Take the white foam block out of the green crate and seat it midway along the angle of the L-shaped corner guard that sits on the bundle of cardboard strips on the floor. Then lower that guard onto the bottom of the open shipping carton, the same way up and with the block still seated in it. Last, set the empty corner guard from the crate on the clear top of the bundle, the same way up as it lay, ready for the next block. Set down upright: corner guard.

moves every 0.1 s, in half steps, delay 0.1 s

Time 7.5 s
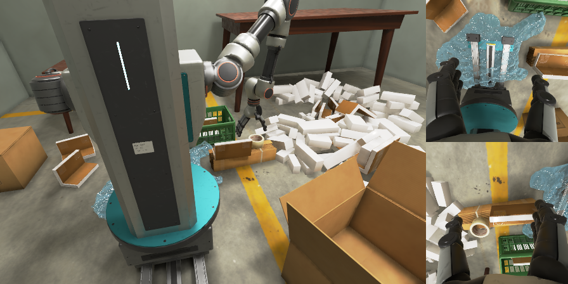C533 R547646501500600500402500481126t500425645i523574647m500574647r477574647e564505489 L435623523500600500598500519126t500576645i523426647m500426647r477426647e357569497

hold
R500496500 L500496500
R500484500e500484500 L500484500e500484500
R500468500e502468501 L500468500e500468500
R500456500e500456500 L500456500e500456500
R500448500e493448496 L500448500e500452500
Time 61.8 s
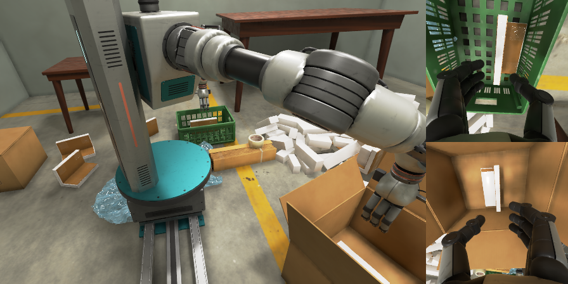C533 R614627348502600500414501449044t500469645i523530647m500530647r477530647e542530328 L479667622500600500481500598045t500532644i523469646m500469646r477469647e410569598

R500476500e495502497 L502524501
R500492500e500502500 L500506500
Re502500501
hold
L500502500
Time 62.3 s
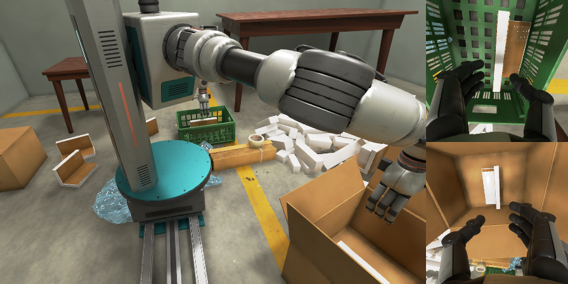C533 R614621348501600500414501449044t500469645i523530647m500530647r477530647e540530327 L479673622500600500481500598045t500532644i523469646m500469646r477469647e412573597

L496516500
L493534501
L491548500
L489554499498502499500
L494554499
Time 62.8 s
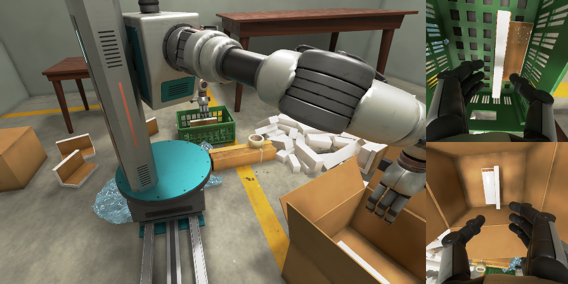C533 R614621348501600500414501449044t500469645i523530647m500530647r477530647e540530327 L477682622500600500481500598045t500532644i523469646m500469646r477469647e415578594

L496550498
L500542500
L500534500
L498520499
hold
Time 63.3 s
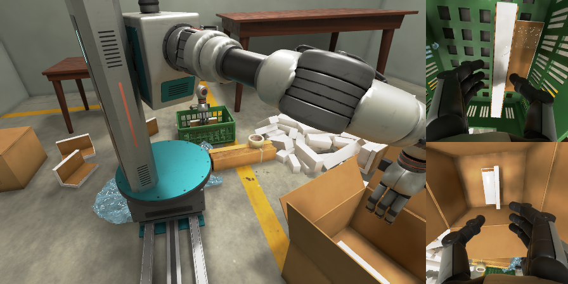C533 R614621348501600500414501449044t500469645i523530647m500530647r477530647e540530327 L477693622500600499482501598045t500532644i523469646m500469646r477469647e419583590

L499500502
hold
Lt500498500i500502500m500502500r500504499
Lt500496500i500504500m500505500r500506499
hold
Lt500496500i500504500m500505500r500505500
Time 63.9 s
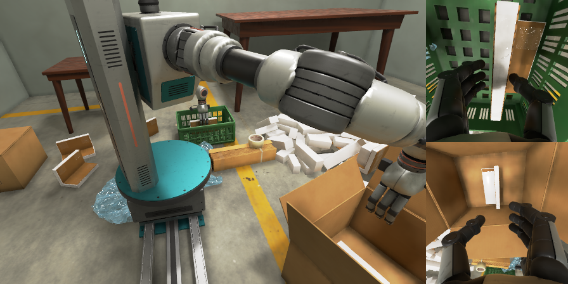C533 R614621348501600500414501449044t500469645i523530647m500530647r477530647e540530327 L477693622500600500482500598039t500530644i523472646m500473646r477473646e419584590

Lt500496500i500504500m500504500r500504500
Lt500496500i500504500m500504500r500504500
Lt500496500i500504500m500504500r500504500
Lt500496500i500504500m500504500r500504500
Li500504500m500504500r500504500
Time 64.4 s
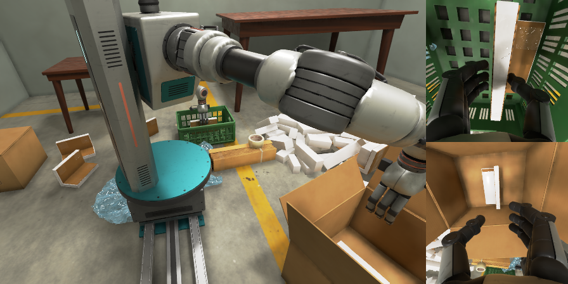C533 R614621348501600500414501449044t500469645i523530647m500530647r477530647e540530327 L477693622500600500482500598030t500525644i523477646m500478646r477478646e419584590

Lt500496500i500504500m500504500r500504500
Li500504500m500504500r500504500
Lt500496500i500504500m500504500r500504500
Lt500501500i500504500m500499500r500504500
Li500504500m500499500r500499500
